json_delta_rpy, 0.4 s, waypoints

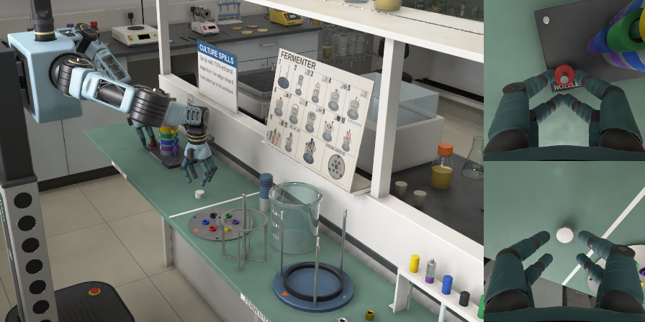R 420 -307 67, 0 0 -100, 50 -87 0, 36, tips 19 -26 131, 19 26 131, -19 26 131, -19 -26 131. L 433 162 35, 24 -5 -97, -19 -98 0, 17, tips 19 17 131, 19 -17 131, -19 -6 127, -19 4 127. Base. Camera -371 -1920 925, 47 79 -41, 86 -51 0

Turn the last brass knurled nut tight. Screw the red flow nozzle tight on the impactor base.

{"right": {"position": {"x": -0.1, "y": -0.2, "z": 0.0}, "thumb": {"thumb_x": 0.0, "thumb_y": -0.3, "thumb_z": -0.4}, "index": {"index_x": 0.0, "index_y": -0.1, "index_z": 0.1}, "middle": {"middle_x": 0.0, "middle_y": 0.1, "middle_z": 0.1}, "ring": {"ring_x": 0.0, "ring_y": -0.3, "ring_z": 0.1}}, "left": {"position": {"x": 1.6, "y": 4.6, "z": 0.6}, "rotation": {"roll": -0.5, "pitch": -0.1, "yaw": -15.0}, "grip": 0.02, "thumb": {"thumb_x": 0.0, "thumb_y": -23.3, "thumb_z": -11.6}, "index": {"index_x": 0.0, "index_y": 35.6, "index_z": -20.7}, "middle": {"middle_x": 0.0, "middle_y": 20.0, "middle_z": -13.0}, "ring": {"ring_x": 0.0, "ring_y": -20.8, "ring_z": -13.0}}, "base": {"forward": 0.1, "left": -0.2, "turn_left": 0.0}}
